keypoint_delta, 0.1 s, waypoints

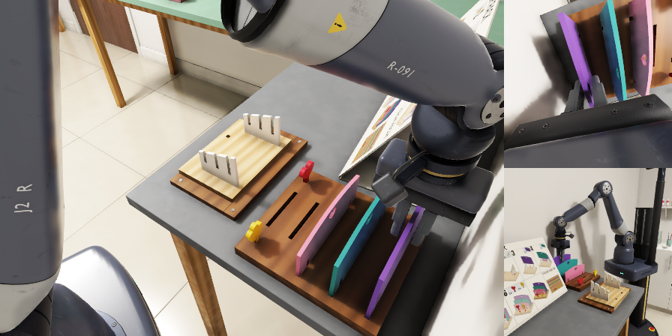R 184 405 285, -1 100 0, -80 0 60, 17. Camera 516, -4 70 72, 100 6 0

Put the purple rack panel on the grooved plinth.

R500502501501501499501501499
